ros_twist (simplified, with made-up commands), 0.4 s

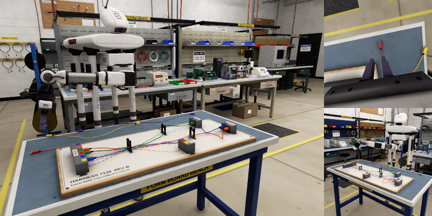R 460 -583 128, -5 -23 -97, -98 22 0, 21. Base. Camera 1488 -805 437, -71 66 -25, 68 73 -1

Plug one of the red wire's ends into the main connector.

twist: {linear: {x: -0.043, y: -0.067, z: -0.162}, angular: {x: -0.04, y: 0.01, z: 0.00}}
gripper: {position: 0.021}
cmd_vel: {linear: {x: 0.000, y: 0.000}, angular: {z: 0.000}}
